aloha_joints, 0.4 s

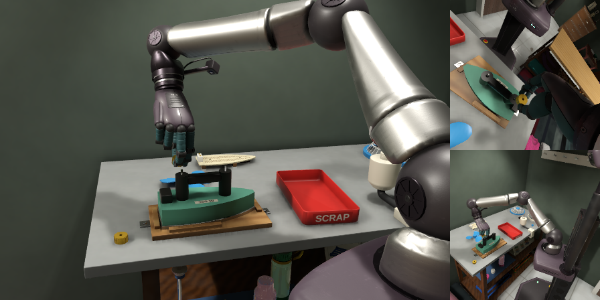R joints 20 58 61 64 -26 100 -137, 554 101 152, 16 4 -99, -97 20 -15, 17, tips 14 31 124, 24 63 126, 6 62 125, -10 43 56, -22 42 51. Torso joints 625. Base. Camera -133 435 426, 79 -52 -32, -54 -84 1
[0.347, 1.015, 1.059, 1.117, -0.459, 1.746, -2.396, 0.17, 0.014, 0.031, 0.124, 0.024, 0.063, 0.126, 0.006, 0.062, 0.125, -0.010, 0.043, 0.056, -0.022, 0.042, 0.051, 0.625, 0.000, 0.000, 0.000]

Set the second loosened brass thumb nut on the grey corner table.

[0.386, 0.984, 1.092, 1.226, -0.291, 1.255, -2.020, 0.02, 0.016, 0.049, 0.119, 0.023, 0.053, 0.122, 0.006, 0.055, 0.122, -0.010, 0.043, 0.056, -0.021, 0.042, 0.051, 0.625, 0.000, 0.000, 0.000]
